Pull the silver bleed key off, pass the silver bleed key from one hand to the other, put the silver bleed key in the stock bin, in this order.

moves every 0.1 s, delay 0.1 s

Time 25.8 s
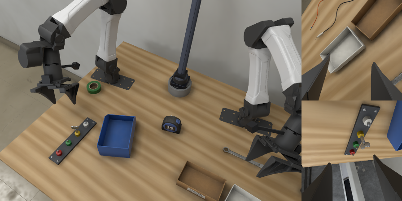C551 R419680392505581441599487490075 L572680329460582459490540591075

hold
R502502498498499501500 L500500500497506497500
R504504495496498502481 L500500500492515492500
R507508492492496503500 L500500500487527487500
R510511489489495504500 L500500500483536482500
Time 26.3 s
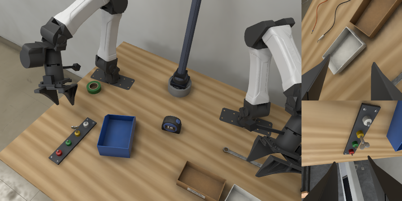C551 R420681391505579439599488492056 L572680329460582459503546589075

R512513487487494505500 L500500499480542479500
R513513485487493506500 L501500499478543478500
R512512486487494506500 L500500499478543478500
R511511488488494505500 L500500500478544478500
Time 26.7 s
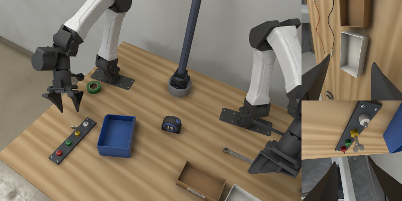C551 R425686386505568427600494502056 L572680329460582459559557557075

R509508491491495504500 L500500499479544478500
R507506493493497503500 L501500499478544478500
R504504495496498501500 L500500499481538481500
R502502497498499500500 L500500499485530485500
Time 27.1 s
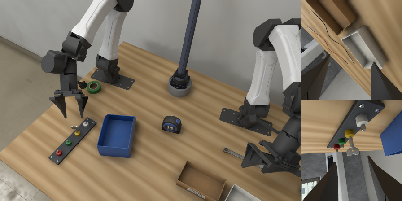C551 R428689383506560420600500508056 L572680329460582459590543497075

L500499499490520490500
hold
hold
R501501499
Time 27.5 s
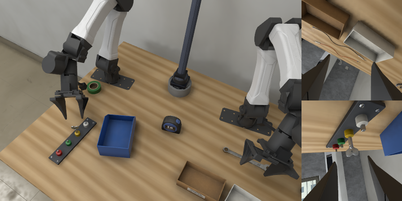C551 R428689383507559420600500508056 L571680329460582459591531472075

R501504495
R501508490
R501511487
R502511486
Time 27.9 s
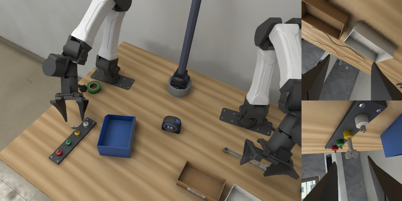C551 R429691380507559420600500509056 L571680329460582459591531472075

R502509489500499500500
R501506492
R500504495500500500500
hold
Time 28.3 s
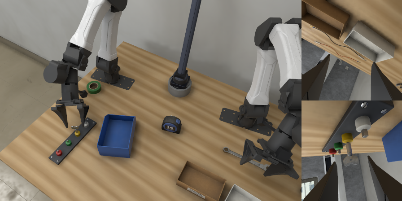C551 R429694376508559420600500509056 L571680329460582459591531472075

hold
R500500500500500500460
R500500500500500500460
R500500500500500500460
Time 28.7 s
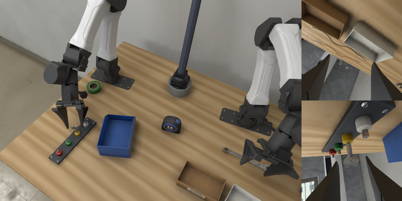C551 R429694376508559420600500509038 L571680329460582459591531472075

R500501500500500500473
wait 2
R501497500
R501494500
R501490500
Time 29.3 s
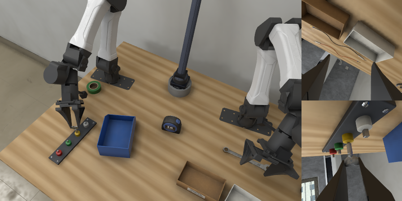C551 R429694376507559420600500509024 L571680329460582459591531472075

R501487500
R500484500
R500483500
R501488500
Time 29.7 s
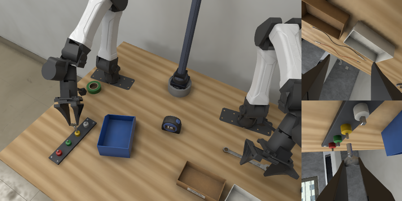C551 R429689376507559420600500509024 L571680329460582459591531472075

hold
hold
hold
R506495498501501496500 L490499504498504500500
R512490496503502492500 L479498508496508500500
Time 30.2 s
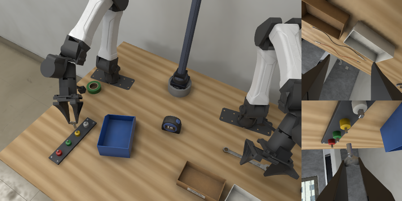C551 R429687376507559420600500509024 L571680329460582459591531472075

R520486493504504488500 L465497513493512501500
R525484491506505484500 L456495516492514502500
R528482491506505482500 L450495519491516502500
R529481491506505482500 L449495520491517502500
